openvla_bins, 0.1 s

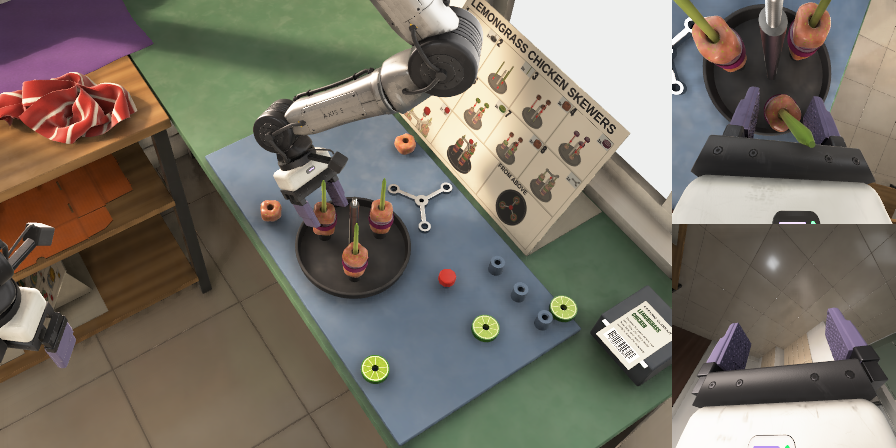R -372 142 891, 0 55 84, 99 11 -7, 94. L -20 -26 1346, 43 82 38, -74 56 -37, 56. Base. Camera 1219, 0 -55 -84

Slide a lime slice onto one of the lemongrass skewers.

128 128 128 128 128 128 255 128 124 122 128 128 128 153 128 128 128
